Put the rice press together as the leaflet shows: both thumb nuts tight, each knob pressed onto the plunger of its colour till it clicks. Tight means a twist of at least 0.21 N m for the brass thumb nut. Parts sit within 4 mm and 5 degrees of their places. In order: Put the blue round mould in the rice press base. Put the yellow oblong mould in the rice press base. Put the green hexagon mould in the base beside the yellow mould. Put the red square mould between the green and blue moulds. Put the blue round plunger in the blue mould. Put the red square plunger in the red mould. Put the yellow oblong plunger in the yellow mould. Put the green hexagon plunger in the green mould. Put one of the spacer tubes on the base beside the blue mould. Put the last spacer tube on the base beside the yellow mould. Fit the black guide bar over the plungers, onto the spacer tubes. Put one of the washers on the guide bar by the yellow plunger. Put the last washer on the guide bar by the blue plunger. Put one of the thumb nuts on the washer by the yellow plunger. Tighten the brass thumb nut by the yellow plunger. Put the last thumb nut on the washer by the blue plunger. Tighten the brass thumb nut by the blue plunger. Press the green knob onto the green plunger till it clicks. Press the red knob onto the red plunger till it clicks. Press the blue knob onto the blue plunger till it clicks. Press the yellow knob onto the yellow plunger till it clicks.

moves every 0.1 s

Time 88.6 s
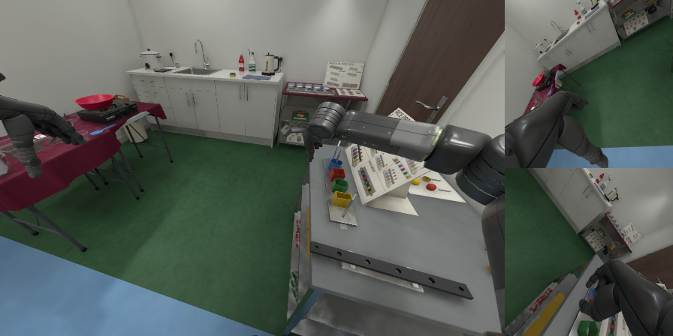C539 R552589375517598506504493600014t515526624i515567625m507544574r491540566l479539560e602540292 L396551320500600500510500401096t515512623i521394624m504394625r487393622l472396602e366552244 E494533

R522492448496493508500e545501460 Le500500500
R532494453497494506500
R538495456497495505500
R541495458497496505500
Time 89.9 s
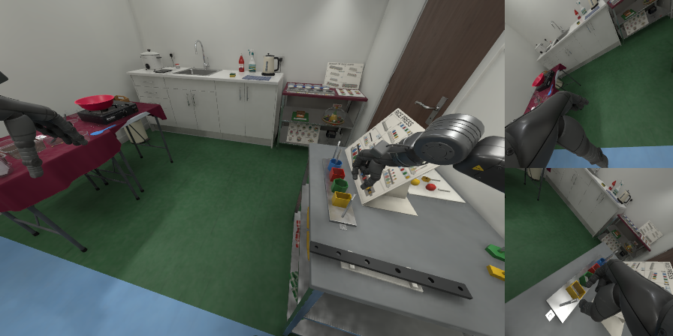C539 R579585339500600500489500599014t515526624i515567625m507544574r491540566l479539560e631549254 L396551320500600500510500401096t515512623i521394624m504394625r487393622l472396602e366552244 E494533

hold
R500499500
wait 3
B502502498
B507508491
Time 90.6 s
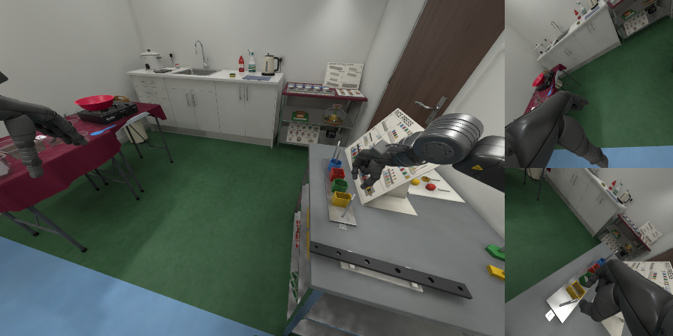C538 R579585339500600500489500599014t515526624i515567625m507544574r491540566l479539560e631549254 L396551320500600500510500401096t515512623i521394624m504394625r487393622l472396602e366552245 E494533

B514516482
B521524473
B528531465
R497499502 B535537458
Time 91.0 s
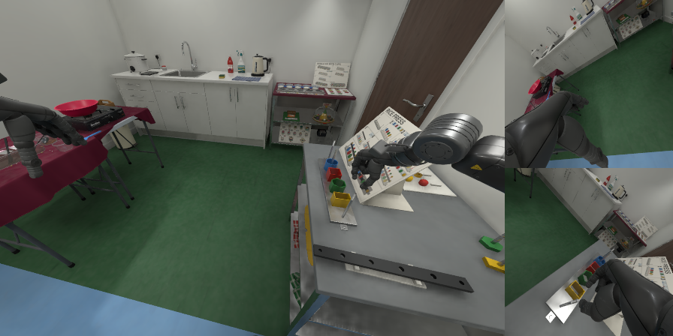C538 R579585339500600500489500599014t515526624i515567625m507544574r491540566l479539560e630549255 L395551320500600500510500401096t515512623i521394624m504394625r487393622l472396602e365552245 E494533

B539541452
B542545448
B545547445
B545547445
